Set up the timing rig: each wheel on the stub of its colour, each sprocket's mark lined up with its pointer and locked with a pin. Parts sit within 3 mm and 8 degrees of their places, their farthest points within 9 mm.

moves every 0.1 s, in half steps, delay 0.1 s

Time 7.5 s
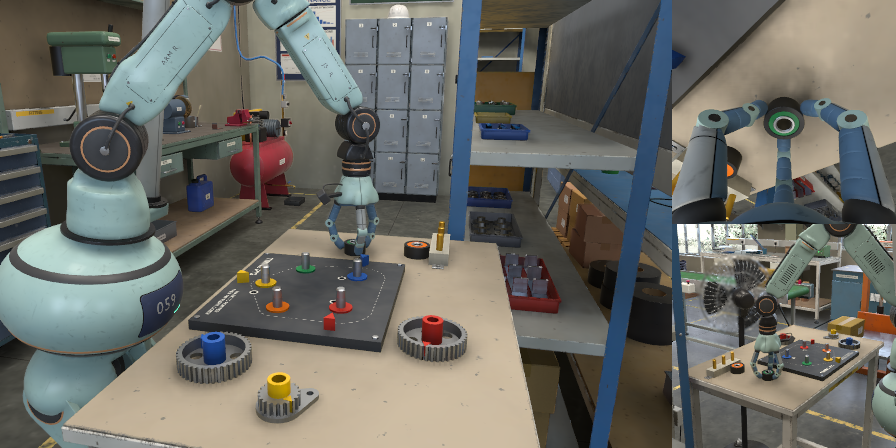C516 R510587513500600499480501598042t500471647i525515647m475514647e456459496

Rt500506498i493496497m507496497
Rt500511496i487492494m514492494
Rt500514494i483490492m518490492
R500490500
R499472498
R489456485
R474448463502498499500
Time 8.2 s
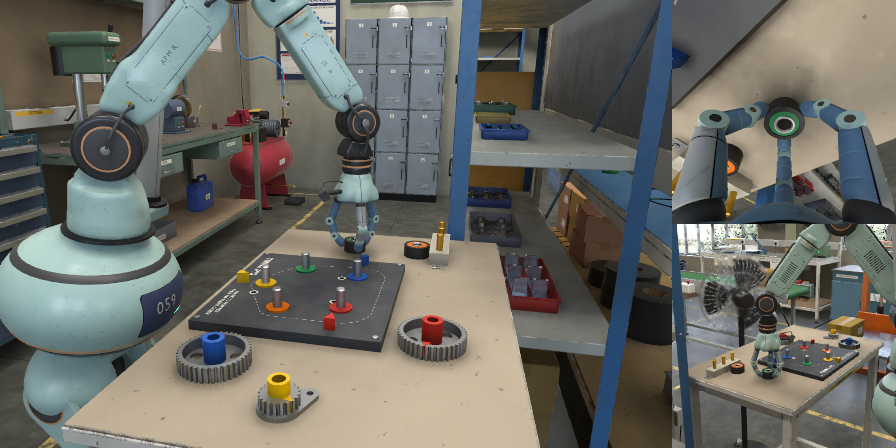C516 R510584513500600499480501598040t500472646i525514646m476514647e454457496

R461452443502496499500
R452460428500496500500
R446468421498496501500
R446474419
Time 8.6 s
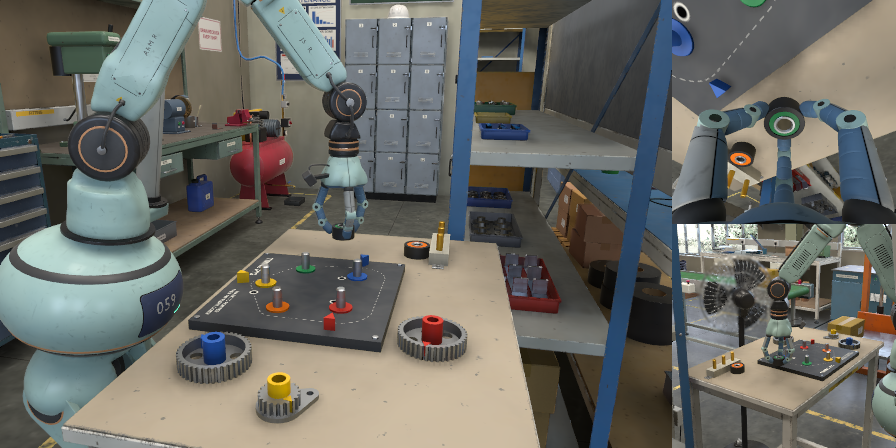C516 R500574499501600500478500598040t500472646i525514646m476514647e439447488

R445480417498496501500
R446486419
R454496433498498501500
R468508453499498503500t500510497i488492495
